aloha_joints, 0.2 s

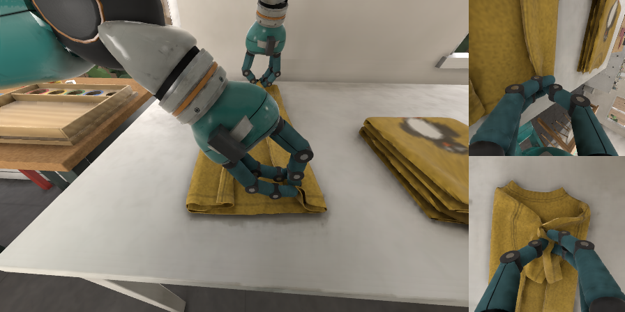R joints 100 27 -85 54 -100 62 -49, 676 -35 58, 33 7 -94, 18 -98 -1, 0, tips 0 -4 145, 12 8 148, -12 11 143. L joints 60 43 -61 124 -119 54 -6, 332 -65 45, 1 -69 -72, -1 -72 69, 0, tips 0 0 145, 12 4 143, -12 -7 146. Torso joints 446. Base. Head 3 42. Camera 189 5 214, 74 4 -67, 5 -100 0
[1.040, 0.745, -1.072, 2.157, -2.085, 0.940, -0.108, 0.00, 0.000, 0.000, 0.145, 0.012, 0.004, 0.143, -0.012, -0.007, 0.146, 1.738, 0.471, -1.476, 0.938, -1.737, 1.079, -0.849, 0.00, 0.000, -0.004, 0.145, 0.012, 0.008, 0.148, -0.012, 0.011, 0.143, 0.446, 0.000, 0.000, 0.000, 0.054, 0.734]

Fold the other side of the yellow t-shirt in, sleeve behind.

[1.022, 0.751, -1.076, 2.150, -2.088, 0.919, -0.127, 0.00, 0.000, -0.023, 0.130, 0.012, 0.015, 0.136, -0.012, 0.013, 0.136, 1.721, 0.445, -1.487, 0.916, -1.754, 1.053, -0.864, 0.00, 0.000, 0.019, 0.130, 0.012, -0.015, 0.136, -0.012, 0.003, 0.140, 0.446, 0.000, 0.000, 0.000, 0.054, 0.734]
